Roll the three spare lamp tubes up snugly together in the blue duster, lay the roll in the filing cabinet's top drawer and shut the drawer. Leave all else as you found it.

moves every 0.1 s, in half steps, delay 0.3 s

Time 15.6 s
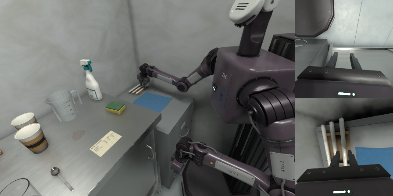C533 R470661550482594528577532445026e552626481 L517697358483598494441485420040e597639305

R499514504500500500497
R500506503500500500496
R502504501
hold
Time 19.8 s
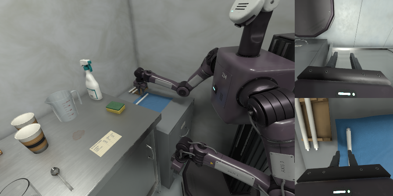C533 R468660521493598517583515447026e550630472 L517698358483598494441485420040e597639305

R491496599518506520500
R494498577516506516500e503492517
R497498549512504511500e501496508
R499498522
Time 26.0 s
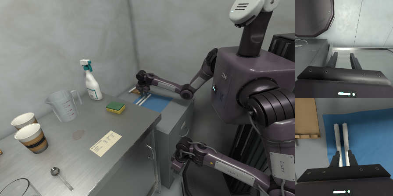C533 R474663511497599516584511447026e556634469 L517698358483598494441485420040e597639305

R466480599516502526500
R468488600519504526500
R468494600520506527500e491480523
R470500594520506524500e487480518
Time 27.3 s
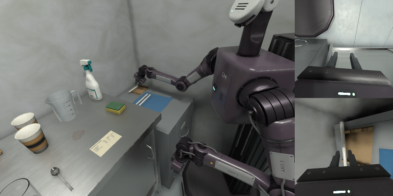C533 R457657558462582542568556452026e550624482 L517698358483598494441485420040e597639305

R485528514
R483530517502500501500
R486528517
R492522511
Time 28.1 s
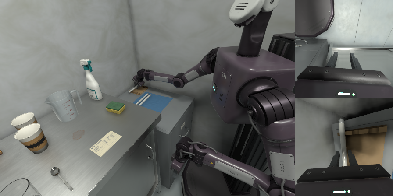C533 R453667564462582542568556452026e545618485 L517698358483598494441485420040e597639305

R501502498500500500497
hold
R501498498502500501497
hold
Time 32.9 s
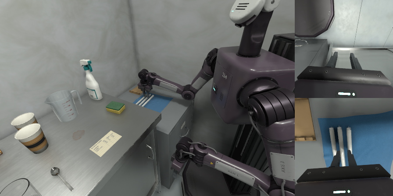C533 R479663512500599512585507447026e557635469 L517698358483598494441485420040e597639305

R489498561
R493496537499500504500
R497496518
hold
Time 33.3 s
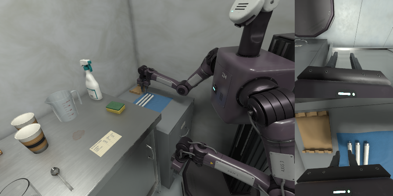C533 R474663531494599510584511447025e550628475 L517698358483598494441485420040e597639305

hold
hold
R501498498
R501502498498500499500
R502508497495500497500
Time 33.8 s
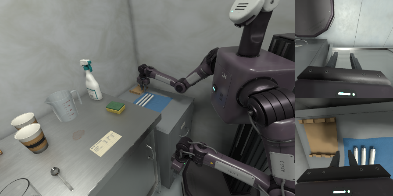C533 R473663537492599509584512447025e548625478 L517698358483598494441485420040e597639305

R504518498491500491500
R505530496488500486500
R504532498487500488500
R504528498491500491500
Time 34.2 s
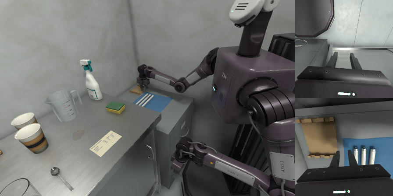C533 R473665536494600506584508447025e547625478 L517698358483598494441485420040e597639305

R502518497496500495500
R502510497498500496500
R502504497500500497494
R502508497
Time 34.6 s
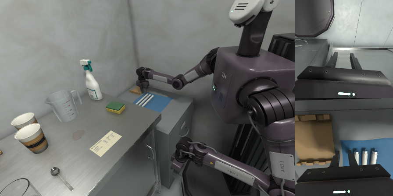C533 R473672536503600498584497446025e543619481 L517698358483598494441485420040e597639305

hold
R504510498
R504510498498500499494
hold
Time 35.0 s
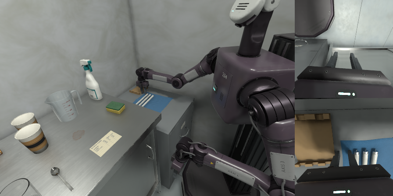C533 R473672536503600498584496446021e543618482 L517698358482598494441485420040e597639305

R504510498500498500495
hold
R502510497500500500497
hold
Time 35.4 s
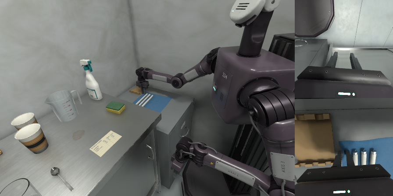C533 R473672536504600498585496447008e542618482 L517698358482598494441485420040e597639306

R502510497500500500497
hold
hold
R502510497500500500504
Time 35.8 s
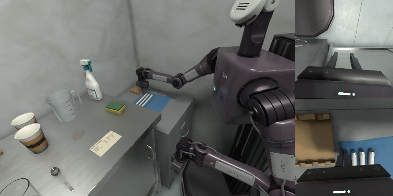C533 R473672536504600498584496447002e542618482 L517698358482598494441485420040e597639306

R502504497502500501500
R506496495505500506500
R511480491511500513500
R518460488518500520500
R523458485523500523500
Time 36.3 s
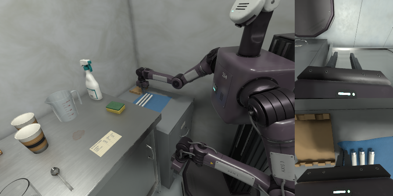C533 R474672536501600499585498447002e544620480 L517698358483598494441485420040e597639306

R530470479526502526500
R532480479525502527500
R535486478525502527500
R535492478525504527500
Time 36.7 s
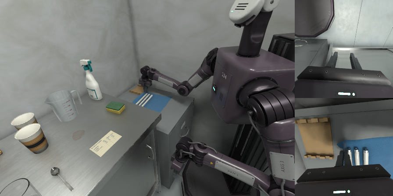C533 R477665534487598513583518448002e552630474 L517697358483598494441485420040e597639305

R536496477525504527500
R536500477526502526500e595524457
R536506477526504526500
R537510475523504526500
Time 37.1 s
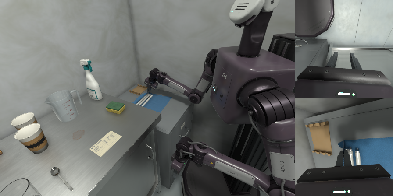C533 R486663529465588534574548452002e576643461 L517698358483598494441485420040e597639305

R537510475523504526500
R532508479520504524500
R525506486513502516500
R514502490509500509518
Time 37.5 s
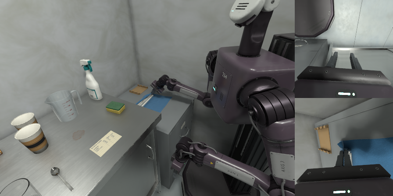C533 R493664524452574548563567460002e592645454 L517698358483598494441485420040e597639306

R507498493
R505496496
hold
hold
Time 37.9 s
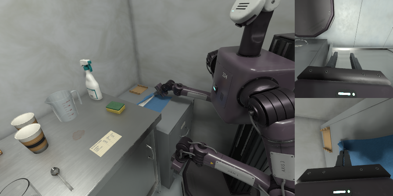C533 R497665521446563555555576466002e606643450 L517698358483598494441485420040e597639306

hold
hold
hold
hold
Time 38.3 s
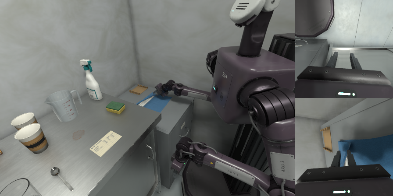C533 R498665521446563555555576466020e607643450 L517698358483598494441485420040e597639306

R509490491
R516480482
R513470472494498498500
R499464467488494496500
R469468468480490490500e434516485
R441478473473488486500e384522484
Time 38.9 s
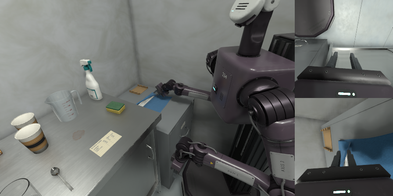C533 R499663519446564555555576466020e609643450 L517698358483598494441485420040e597639306

R428484473470486484500e367512496
R428488471471488482506e376500515
R426494469475492477500
R421500466477494474500
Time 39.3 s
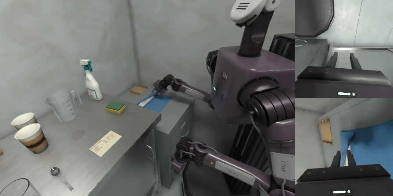C533 R493657512447574541562567459020e596645447 L517698358483598494441485420040e597639306

R417508468482498470500
R414516466486500468500
R412520465487502466500
R418520464489504467500
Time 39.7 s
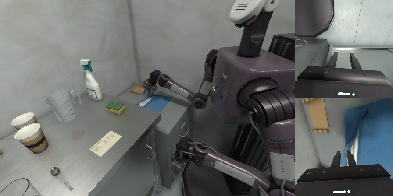C533 R476656506459589521575546453026e571643454 L517698358483598494441485420040e597639306

R437514472491502474500
R461508482494500484500
R483504490
R496500495498500499500
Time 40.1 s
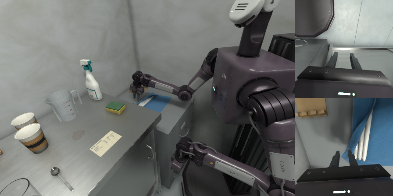C533 R456661498484598512583520448026e548631464 L517698358483598494441485420040e597639305

R501500498
hold
hold
R502500497499506502500
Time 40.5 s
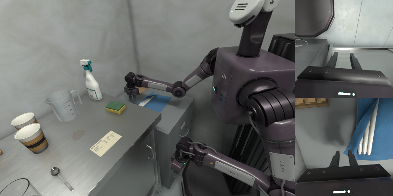C533 R451662496493599509584511447026e540625464 L517698358483598494441485420040e597639305

R504504498497512500500
R505508496494520498500
R506510495492528497500
R506512495491532496500
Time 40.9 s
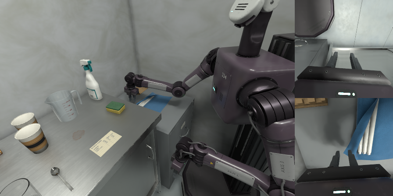C533 R451662495492599509582511445026e540625464 L517698358483598494441485420040e597639305

R508514496492532494500
R509514494492530494500
R506516495493528495500
R505518496493520495500
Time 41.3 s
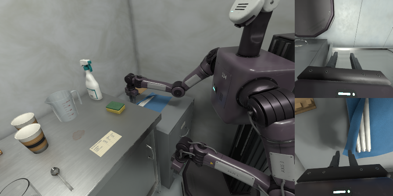C533 R451665495496600505571506430026e539624464 L517698358483598494441485420040e597639305

R504520498493510495500
R502516497495504497500
R502510497497500498494
R501504498498500499500
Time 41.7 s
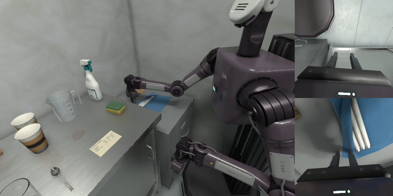C533 R453669494501600499556499417026e537623463 L517698358483598494441485420040e597639305

R503502500
R503502500
R503502500500500500494
R503502500500500500494
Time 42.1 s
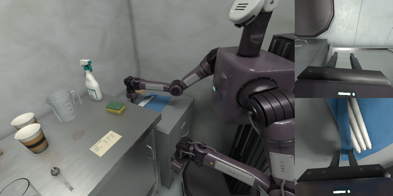C533 R453672494503600496554495416026e535621463 L517698358483598494441485420040e597639305

R503502500500500500494
R503502500500500500495
R503502500500500500496
R503502500500500500497
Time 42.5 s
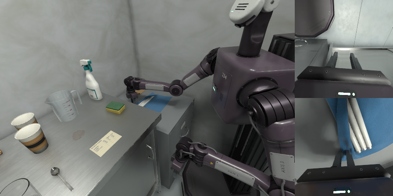C533 R453672494502600496554496416014e535621463 L517698358483598494441485420040e597639305

hold
R503502500500498500497
hold
hold
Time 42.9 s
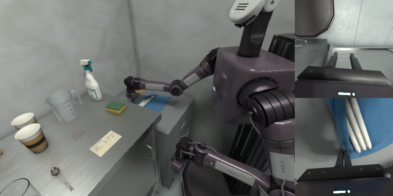C533 R453672494502600496554496416003e535621463 L517698358483598494441485420040e597639305

R504494498505500503504
R506484495509498509500
R511470491516494516500
R515460486521490522500
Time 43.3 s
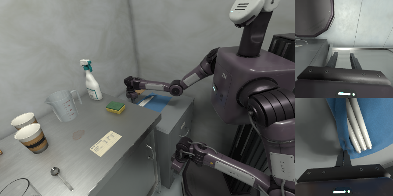C533 R453672494502600496554496416002e535621463 L517698358483598494441485420040e597639305

R517466483521486525500
R520478482519484526500
R521488481519484526500
R520490480519484526500
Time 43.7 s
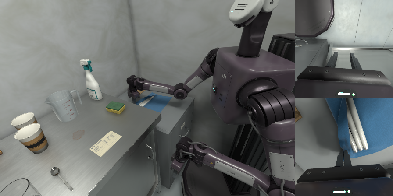C533 R454666492491599507558511419002e544630462 L517698358483598494441485420040e597639305

R520492480519482526500
R522496479517482527500
R523500477516480526500
R522502479514480525500e573520471
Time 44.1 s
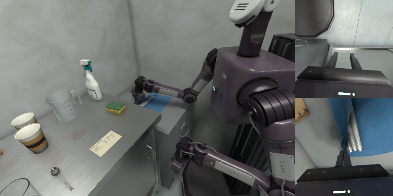C533 R459663488470593519562534430002e560639461 L517698358483598494441485420040e597639305

R522506479514480525500e574516462
R523508477515480528500e576512459
R523508477515480528500e577506461
R522508479514482525500e571500469
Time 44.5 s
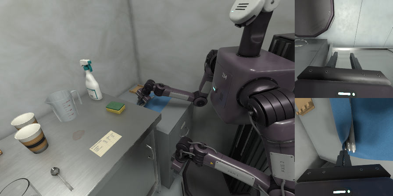C533 R463663483449583524563555445002e576644457 L517698358483598494441485420040e597639305

R517506483512486518500e553496481
R513504489508492513518
R509500494503496507500
R505496496
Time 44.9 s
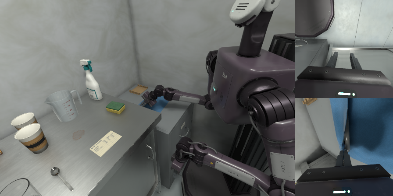C533 R469665478429567523557573462002e596645448 L517698358483598494441485420040e597639306

R503496500
R503498500
hold
hold
